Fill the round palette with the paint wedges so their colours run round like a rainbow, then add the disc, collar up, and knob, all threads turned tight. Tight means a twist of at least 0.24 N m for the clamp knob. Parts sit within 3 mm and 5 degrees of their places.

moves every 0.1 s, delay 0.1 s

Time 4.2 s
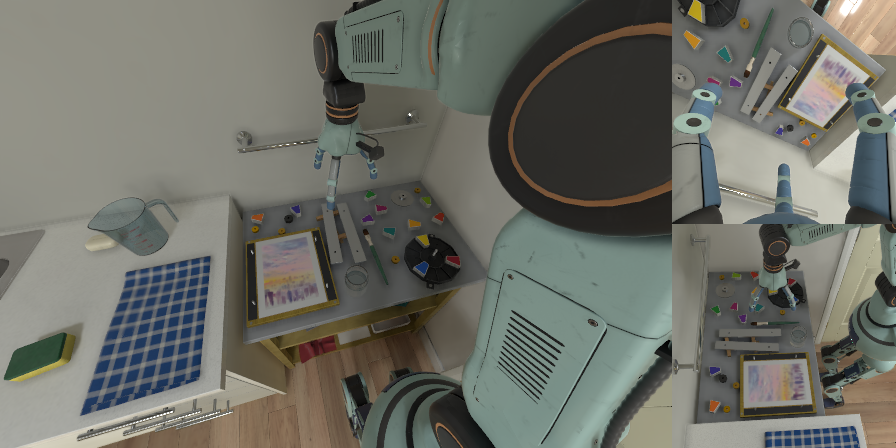C551 R502591352500600500403500474142t500418647i571541647m429541647e538514274

hold
B503503500
B510509499
B517516499
B519518499
B515514499
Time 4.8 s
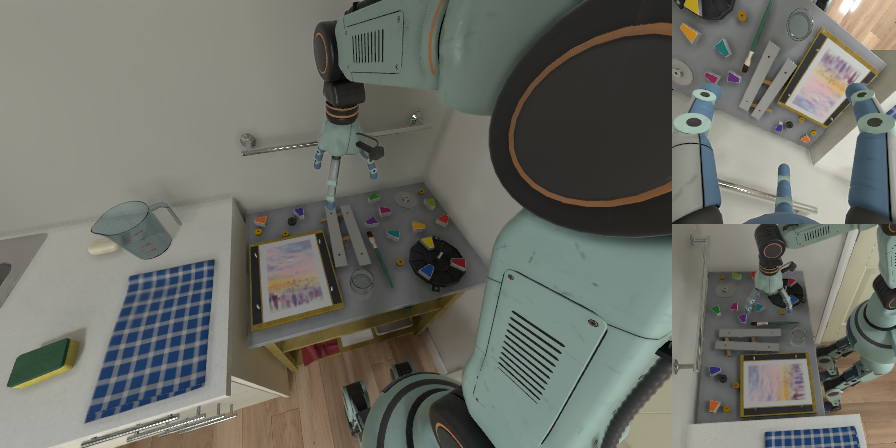C551 R502591352500600500403500474142t500418647i571541647m429541647e539514273

hold
hold
hold
hold
hold
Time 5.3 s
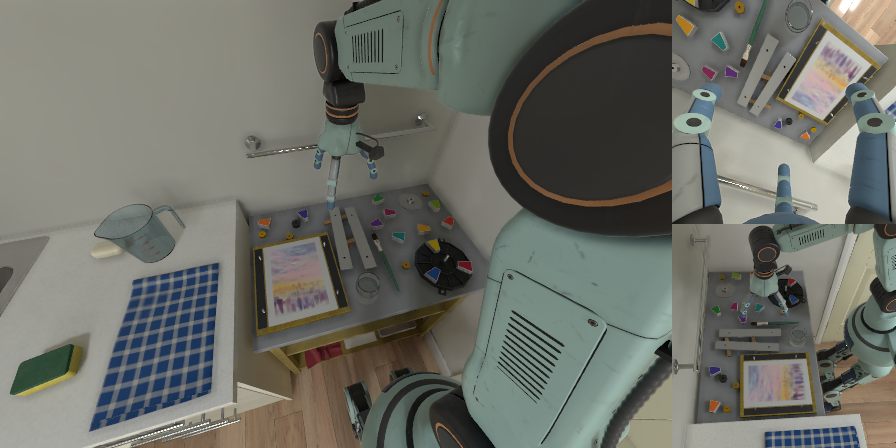C551 R502591352500600500403500474142t500418647i571541647m429541647e537514274

hold
hold
R508506502500501500500t500503500i497498500m503498500
R516514506500502500500t500512500i490494500m510494500
R527523511500504500500i490494500m510494500
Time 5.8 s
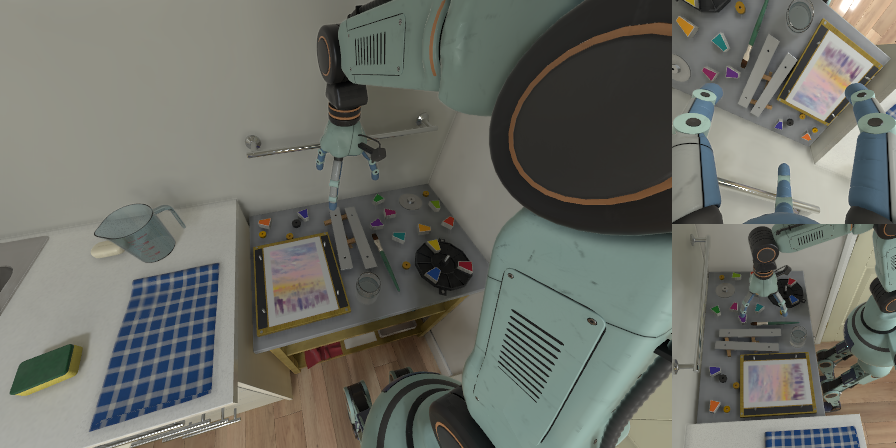C551 R504593353500600500403500476142t500420647i569540647m431540647e538514274

R537531514500505500500t500510499i491495499m509495499
R543536516500506500500t500507499i491495499m509495499
R545538517501507500500t500506500i490495500m510495500
R546539518501507499500t500506500i489494500m511494500
R546539517500507499500t500506500i489494500m511494500
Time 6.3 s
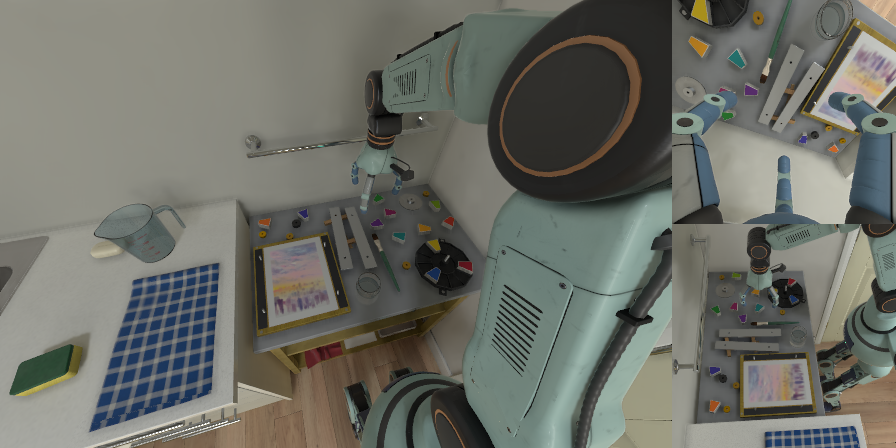C551 R525611361499600500401499486109t500435646i553531647m447531647e541517280

R547540518500507499500t500507500i490494500m510494500
R547540518501507499500t500508500i490494500m510494500
R546539517501507500500t500508500i490494500m510494500
R547540517501507500500t500509500i490494500m510494500
R547540518501507499500t500509500i490494500m510494500
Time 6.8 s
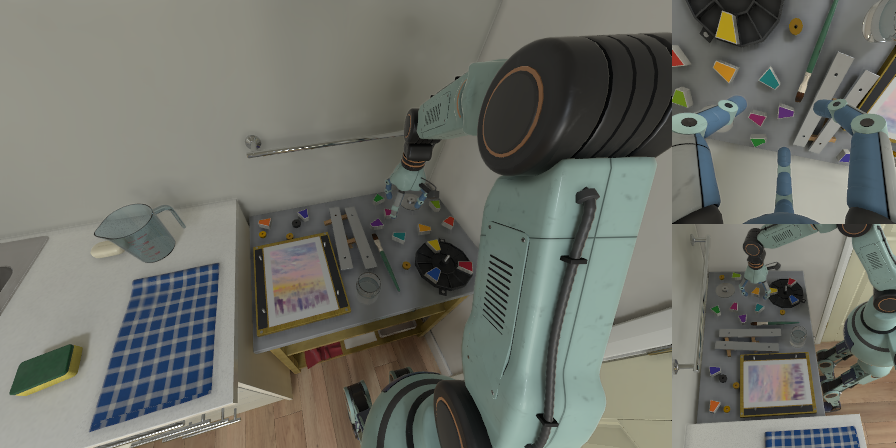C551 R551633370499600499400499499079t500446646i538522647m462522647e548524294

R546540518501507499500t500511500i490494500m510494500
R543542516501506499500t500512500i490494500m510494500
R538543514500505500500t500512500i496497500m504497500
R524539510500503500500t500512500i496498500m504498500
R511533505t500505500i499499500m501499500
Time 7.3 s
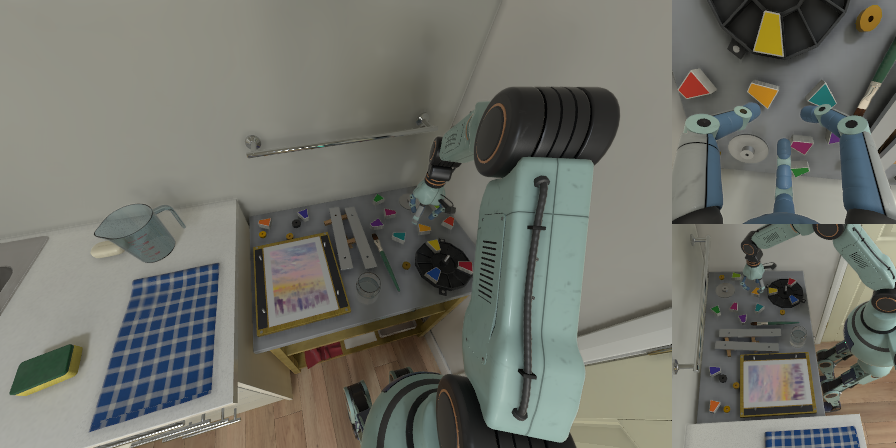C551 R573655378499600499401499510049t500463647i526515647m474515647e558538310

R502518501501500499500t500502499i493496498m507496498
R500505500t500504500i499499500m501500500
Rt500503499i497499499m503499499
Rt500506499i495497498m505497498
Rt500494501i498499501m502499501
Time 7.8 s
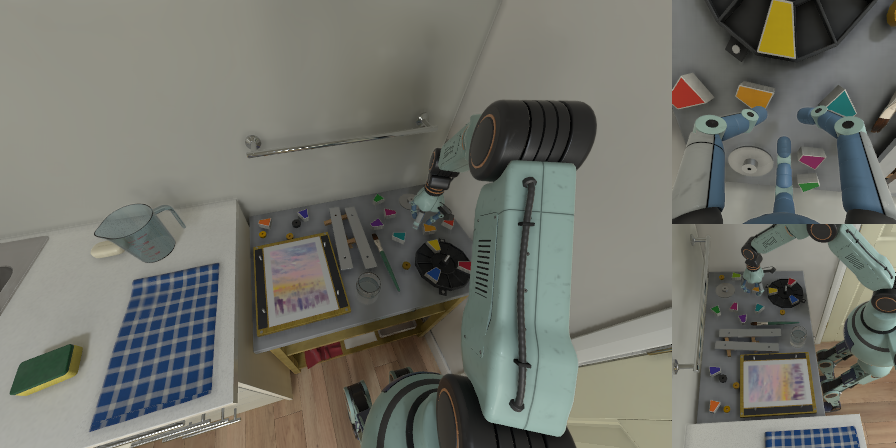C551 R575662379500600500401500511038t500470646i522513646m478513646e560544314

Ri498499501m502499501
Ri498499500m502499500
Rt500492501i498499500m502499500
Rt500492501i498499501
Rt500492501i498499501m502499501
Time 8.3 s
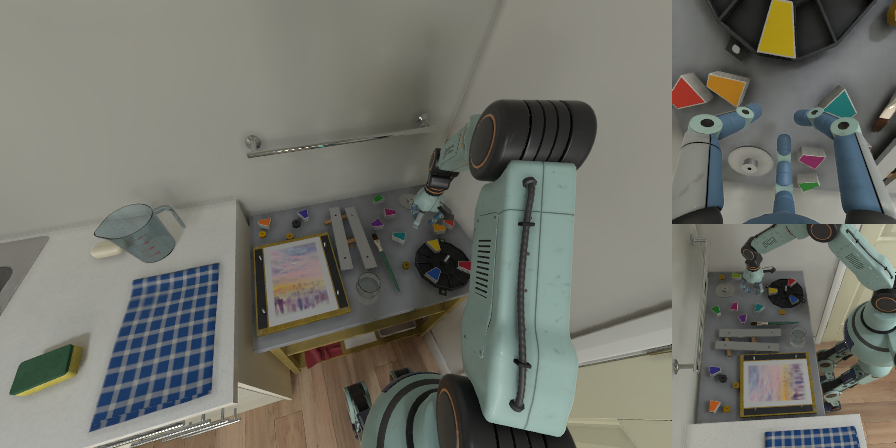C551 R575662379500600500401500510038t500462647i519511646m481511646e560544314

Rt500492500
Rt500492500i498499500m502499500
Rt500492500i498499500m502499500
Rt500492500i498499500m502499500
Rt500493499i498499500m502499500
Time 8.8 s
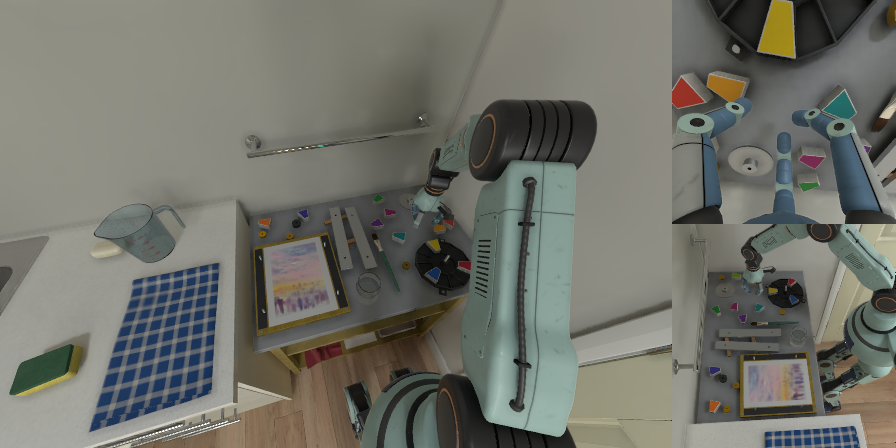C551 R575662379500600500401500510043t500449648i516509647m483510647e560544314

Rt500494499i498499500m502499500
Rt500494499i498499500m502499500
R500499500i497498500m502499500
R502493500m502498500
R507487500m502498500
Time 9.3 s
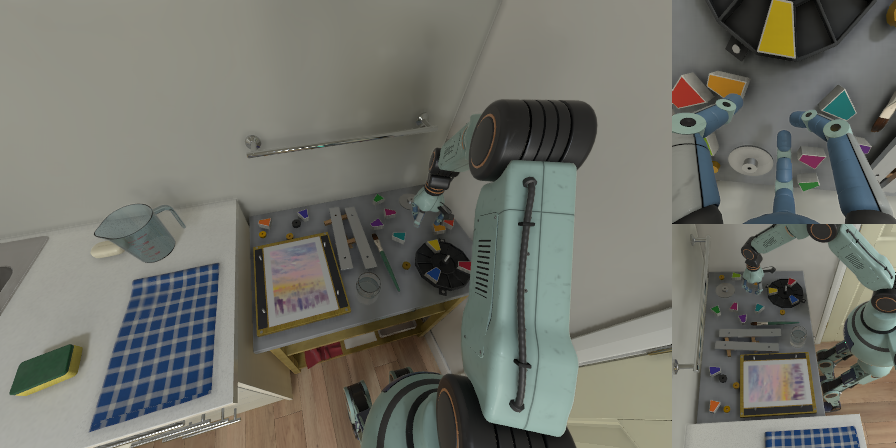C551 R575661379500600500401500510045t500440647i513508647m486508647e560543314

R523489500500499500500m502499500
R537495500500497500500
R533507499
R519516499500499500500
R507513500
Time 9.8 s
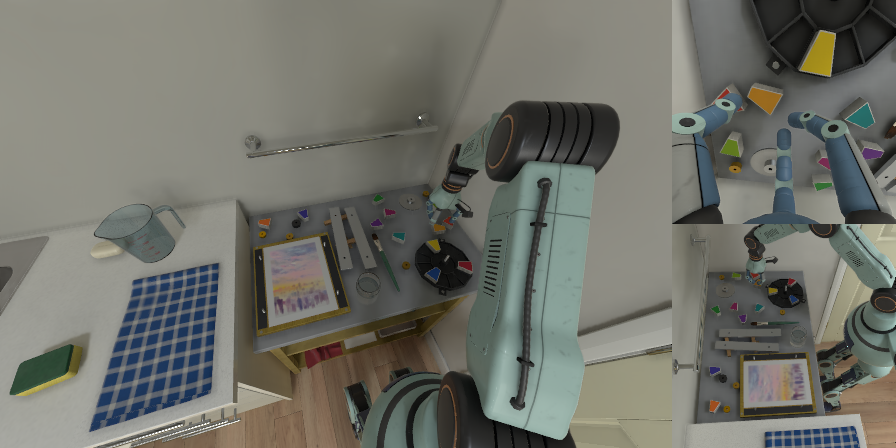C551 R587660379500600500400500508042t500440647i512507647m488507647e566544313

hold
hold
hold
R500506500
R501513501
R501515501
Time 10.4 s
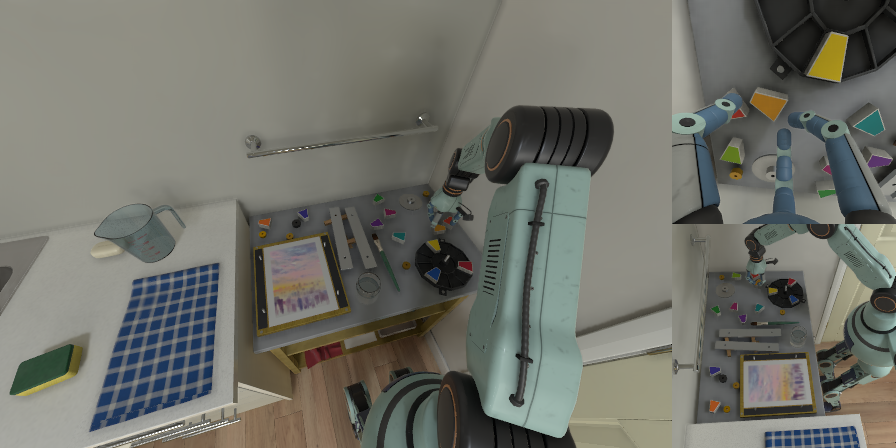C551 R589663379500600500400500507042t500440647i512507647m488507647e567546315

R501513500
R500510500
R500508500
R500505500
R500503500
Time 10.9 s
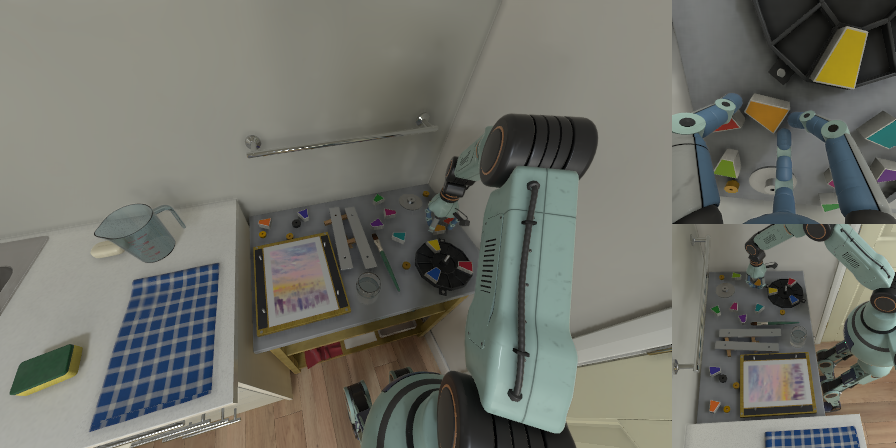C551 R589670379500600500400500508042t500440647i512507647m488507647e568550317

hold
hold
hold
Rt500509500
hold
Rt500509500
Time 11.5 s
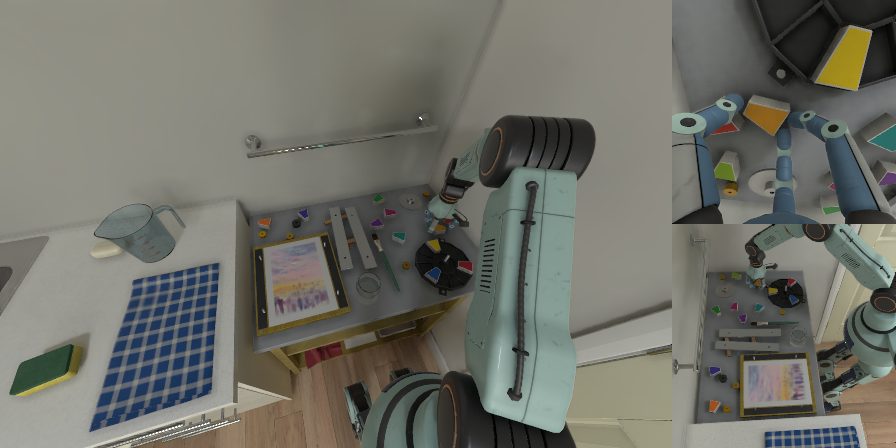C551 R589670379500600500400500508040t500444647i512507647m488507647e568550317

Rt500509500
Rt500509499
Rt500509499m500499500
Rt500510499i499498499m500498500
Ri499496498m500496499
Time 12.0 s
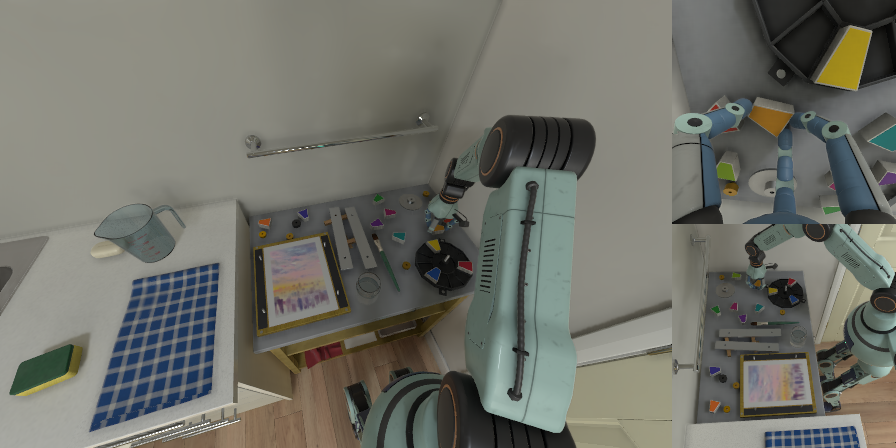C551 R589670379500600500400500508036t500452647i512509647m488509647e568550317

Rt500510499i499495498m501495499
Ri498494498m502494498
hold
hold
R500492500
R500484499500502500500
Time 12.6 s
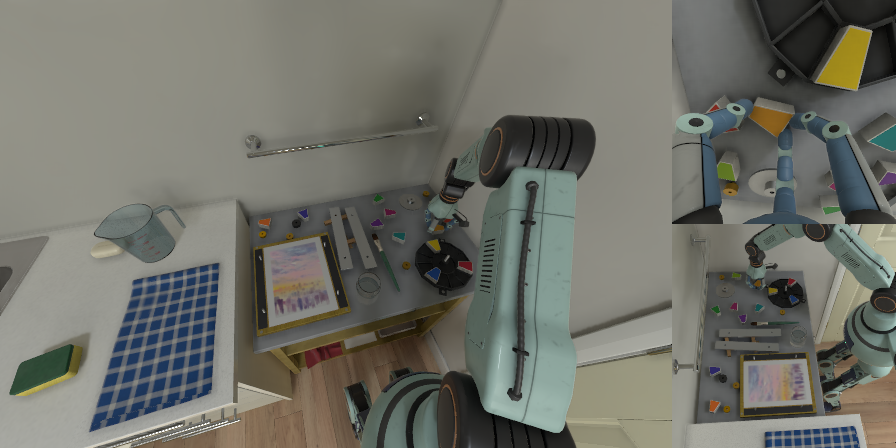C551 R589670379500600500400500508035t500453647i512509647m488509647e568550317

R501479498500514500500
R501478497500529500500
R502480494500539500500
R502482491501544500500
R504487487501547501500
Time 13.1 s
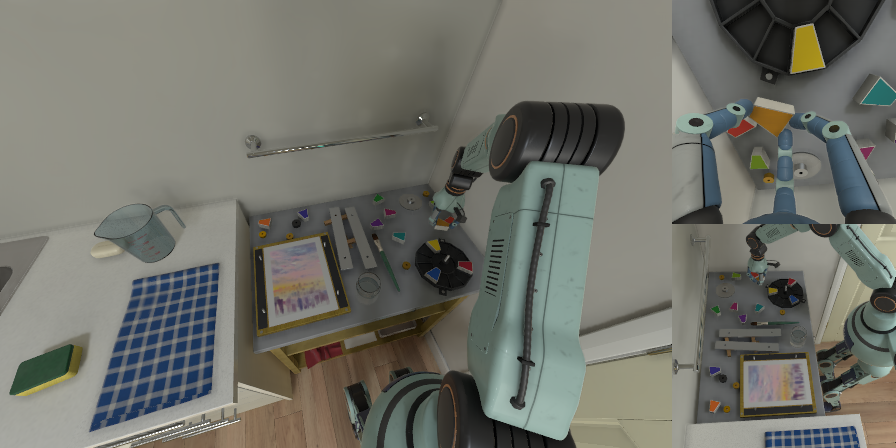C551 R590659377500600501414500551035t500453647i512509647m488509647e567544313

R505492483501546501500
R506496481500546501500
R506499480500546501500
R506502481500545501500
R505503482501543501500
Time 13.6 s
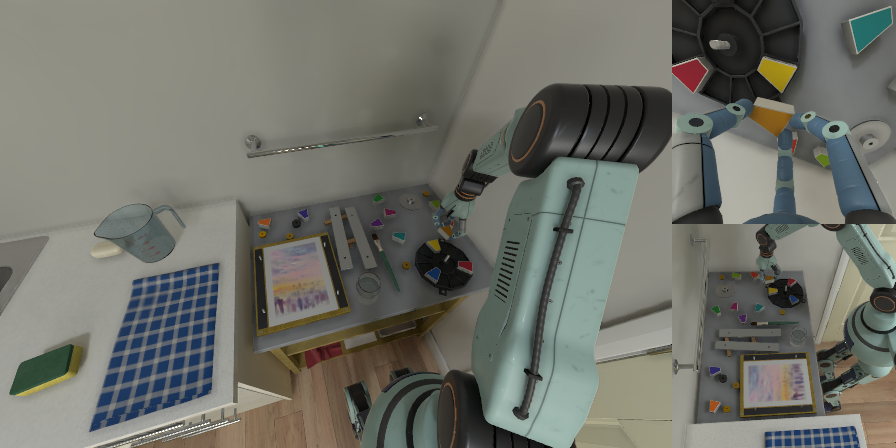C551 R593656368500600502483498598035t500453647i512509647m488509647e567537307

R504507486500533501500
R502510492500520500500
R501510497500509500500
R500507499
R500504500
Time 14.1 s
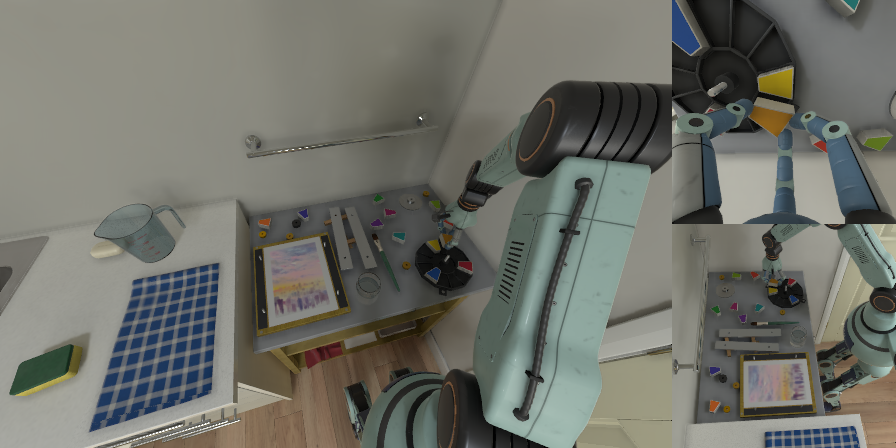C551 R594660363500600502526498597035t500453647i512509647m488509647e569536305

hold
hold
R500500500
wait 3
R501507500
R502513499499500499500
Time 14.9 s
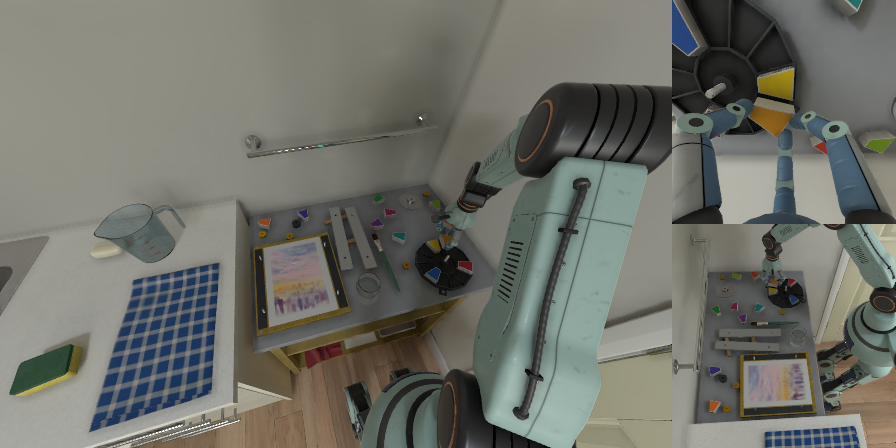C551 R594661363500600502525498597035t500453647i512509647m488509647e569536306

R502512499
R500509500
R500506500500501500500
R500505500
R500504500
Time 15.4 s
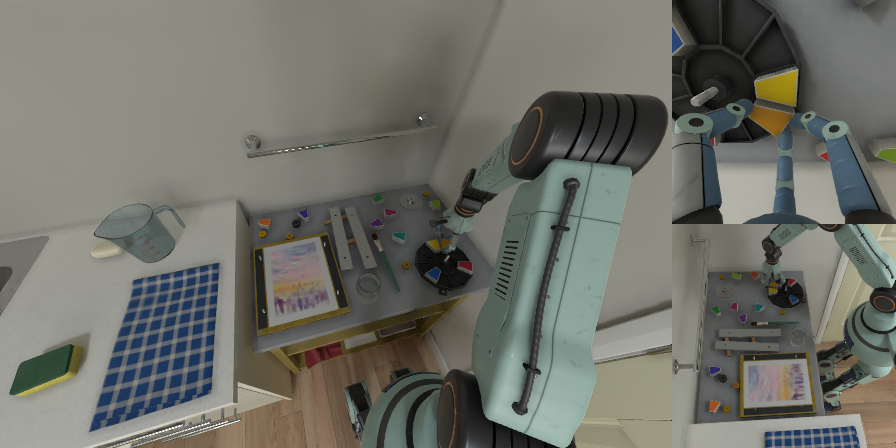C551 R595667363501600501526498596035t500453647i512509647m488509647e570539308

R500504500
R500503500
R500502500
R500501500
hold
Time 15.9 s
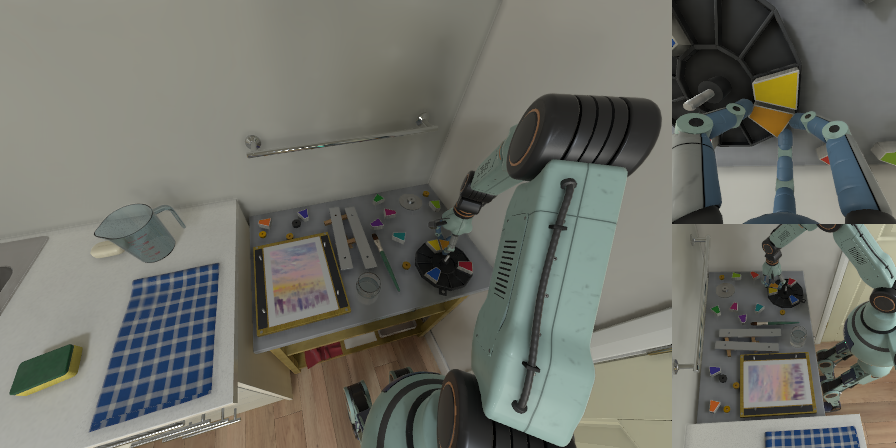C551 R595668363501600501526498596035t500453647i512509647m488509647e570540309

hold
Rt500492500i502501500m498501500
hold
Rt500492500
Rt500492500i502501500m498501500
Rt500495500i502501500m498501500
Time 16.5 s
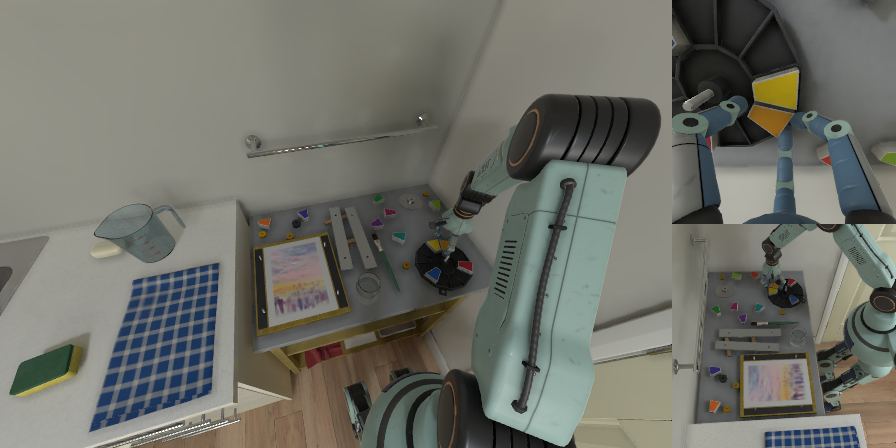C551 R595668363501600501526498596042t500445647i513510647m487510647e570540309

Rt500497500i502501500m498501500
Ri502501500m498501500
Rt500501500i503501500m497501500
Rm497500500
Ri503500500m497500500
Ri503500500m497500500
Ri503501500m497501500
R500499500i503501500m497501500
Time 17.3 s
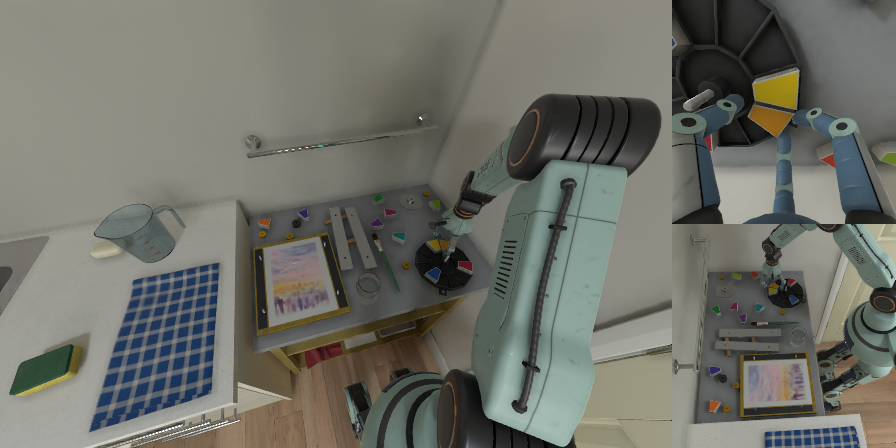C551 R595668363501600501526498596051t500442647i518511647m482511647e570540309

R500492500
R500484503500499499500m498501500
R501481518500495496500
R501483534500491494500
R502489548500489492500
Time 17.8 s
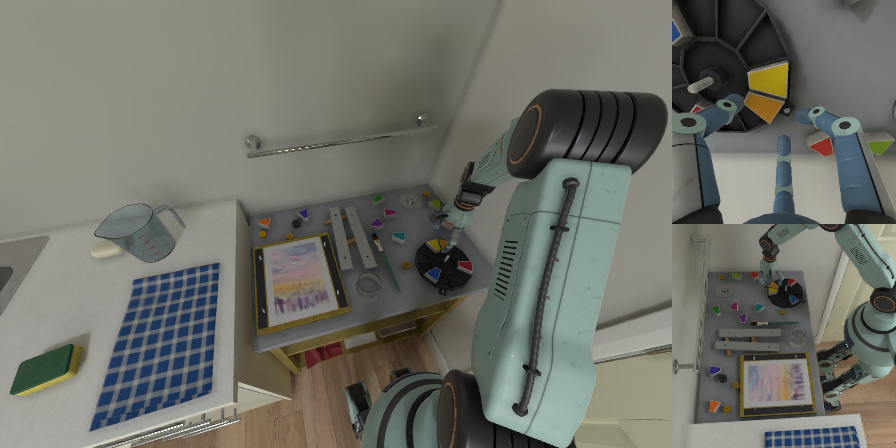C551 R595662368505600502521497598055t500442647i521512647m479512647e569539308

R502496555501488491500
R503499557501488491500
R503500558500488490500
R502502556499488490500
R502504551500489491500
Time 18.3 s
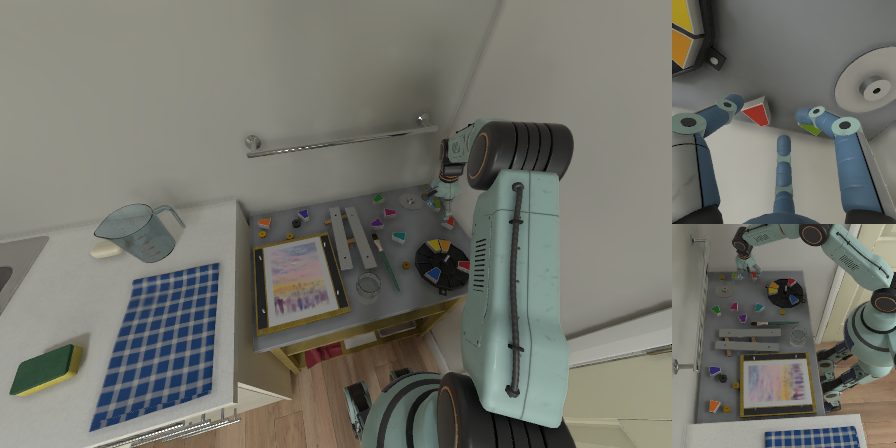C551 R597660397521598504499497600055t500442647i521512647m478512647e566553320

R502508537500492494500
R501511522500495496500
R501508510
hold
hold
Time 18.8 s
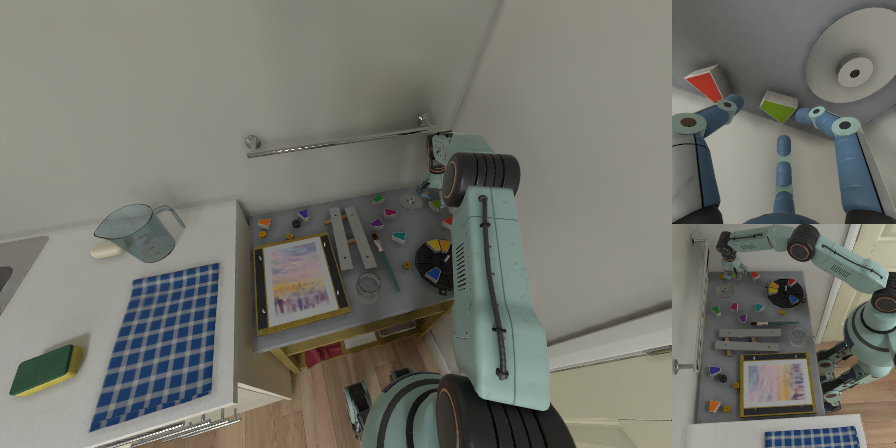C551 R598663411528596505488498599055t500442647i521512647m478512647e564572328

hold
Rt500498500i498499501m502499501
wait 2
Ri498499501m502499501
Ri498499500m502499500
Ri497499500m503498500
Ri497498500m504498500
Ri497498500m503498500
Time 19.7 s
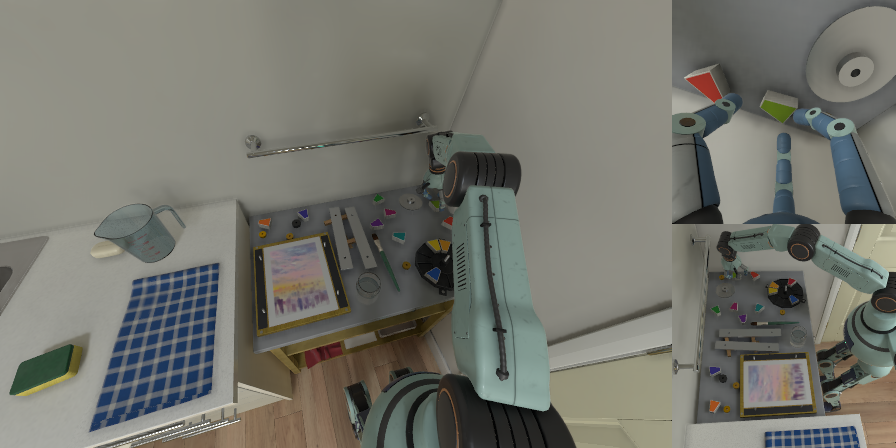C551 R598663411528596506488498599052t500440647i518510648m481511648e564572328

Ri497498499m504498499
Ri496498499m504498499
Ri496498499m504498499
hold
R500501501
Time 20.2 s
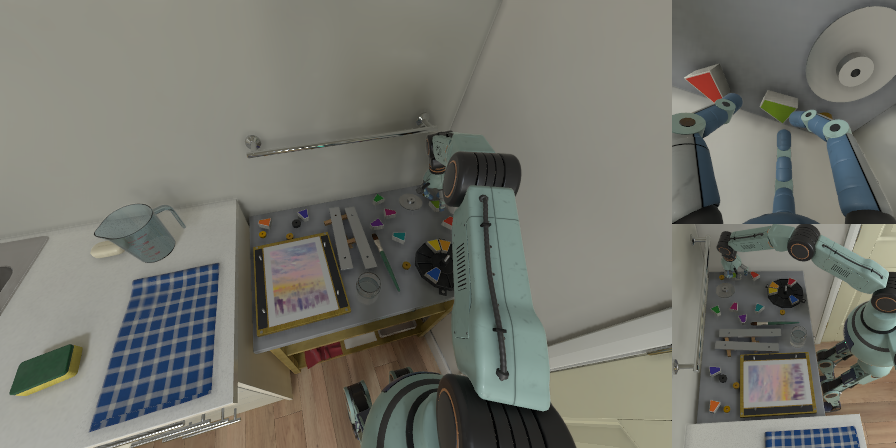C551 R598663411528596506488498599044t500440647i513508647m487508647e564572328

R501502503
R502504506
R503506508
R503509508
R502509506
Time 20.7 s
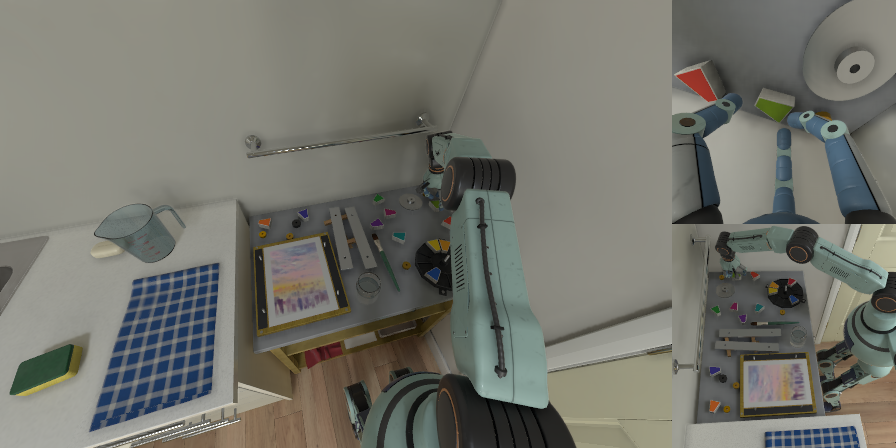C551 R598665414528596505488498599042t500440647i512507647m488507647e565576330

R501509503
R500508501
R500506501
hold
R500502500
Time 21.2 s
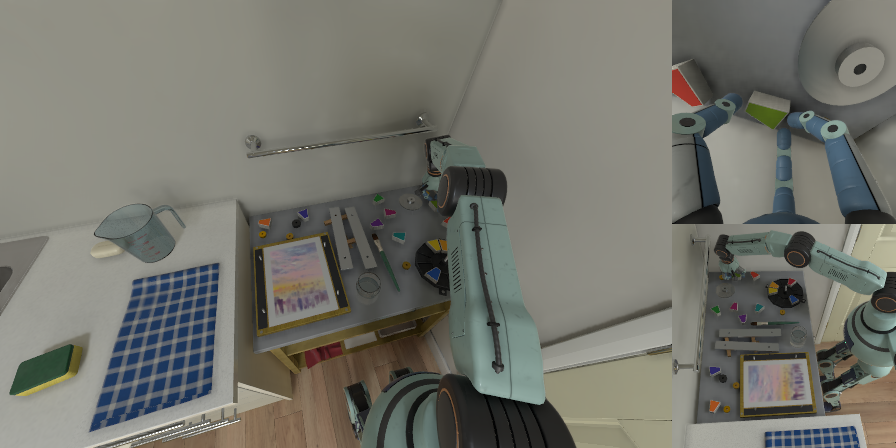C551 R599669415528596505488498599042t500440647i512507647m488507647e566582331

hold
hold
hold
Rt500509501
hold
Rt500509500
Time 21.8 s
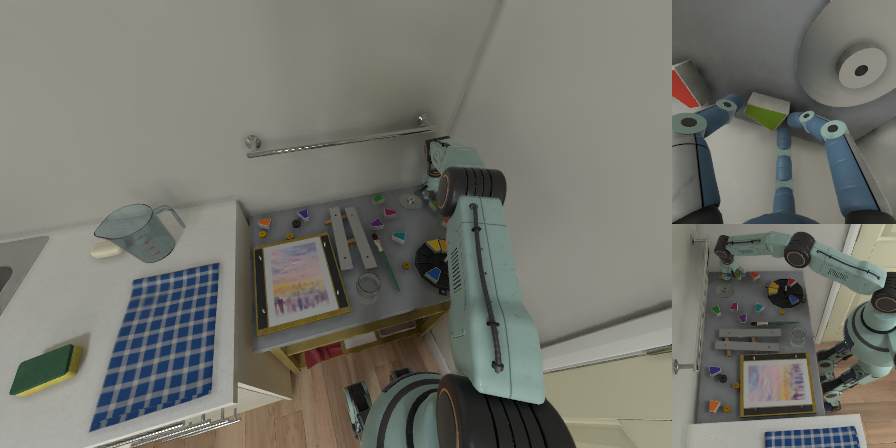C551 R599670415528596506488498599039t500444647i512507647m488507647e566582331

Rt500509500
Rt500509500
Rt500509499
Rt500510499i501497499m500499499
Rt500510499m500498499
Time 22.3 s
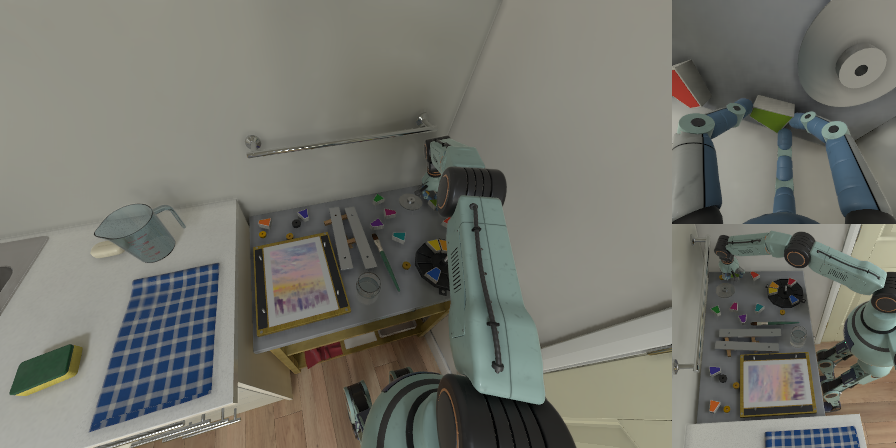C551 R599670415528596506488498599035t500453647i512509647m488508647e566582331

Rm499496499
Ri499494498
Ri497493498m500495499
hold
R500499500
R500493500500498500500
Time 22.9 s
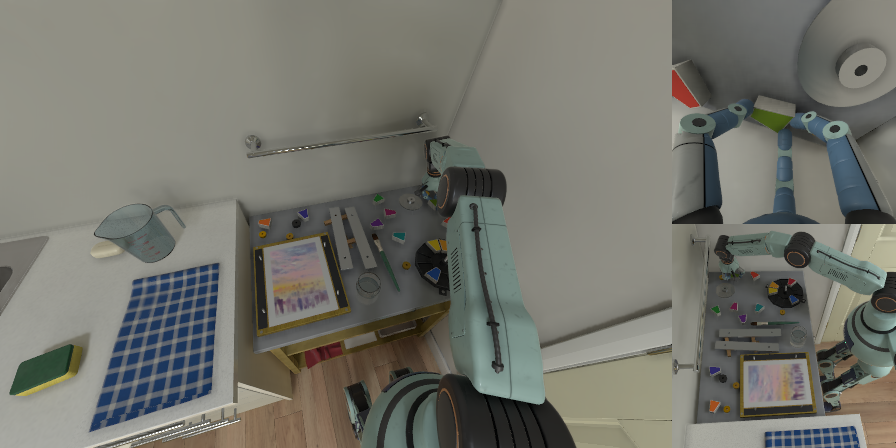C551 R599670415528596506488498599035t500454648i512509647m488508647e566582331

R500486499500494501500
R498481495501483502500
R495482490501471502500
R491488484502465502500
R489497481503466501500
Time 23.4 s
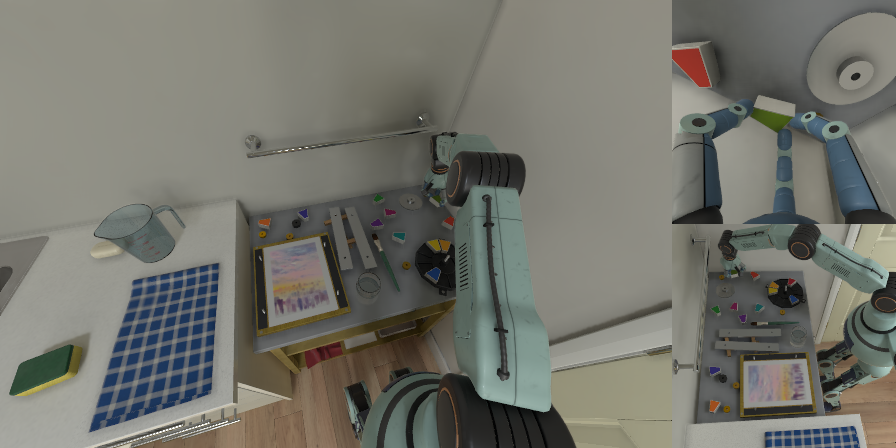C551 R598663414524596513464496593034t500454648i512509647m488508647e566569327

R492505484503474500500
R495511490501483500500
R497511496500492500500
R499507500
R500504500
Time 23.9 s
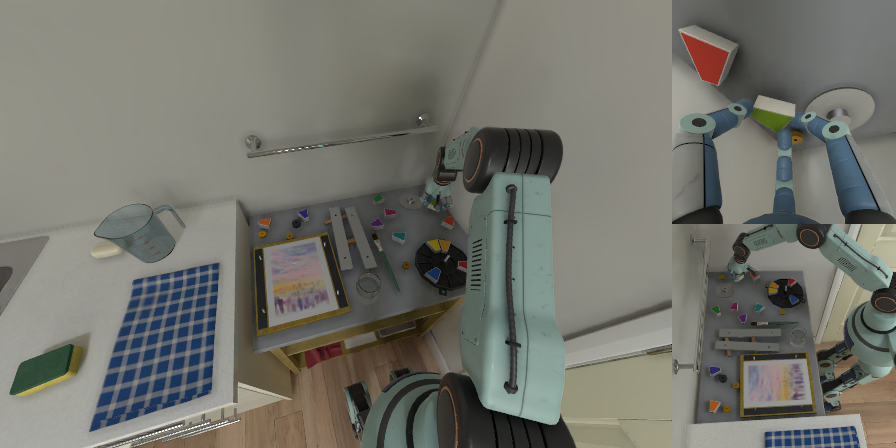C551 R594665407515596525429493570034t500454648i512509647m488508647e566557322

R500502500
hold
hold
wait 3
R500504500500500499500
R499507500500500498500
